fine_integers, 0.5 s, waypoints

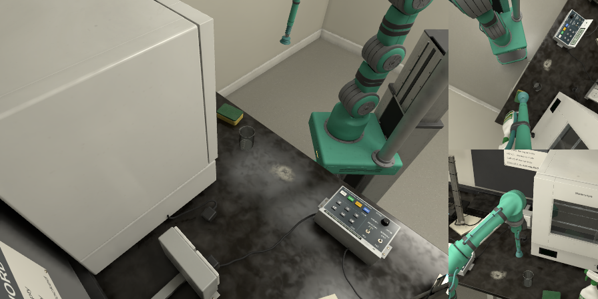R 403 83 377, 9 2 -100, 8 100 2, 40. Camera 563 886 853, 2 -63 -78, -100 -3 0
40268,8324,37685,1230,30460,303,4000

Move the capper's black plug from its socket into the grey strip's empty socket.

43081,25023,29415,4872,27699,4218,4000
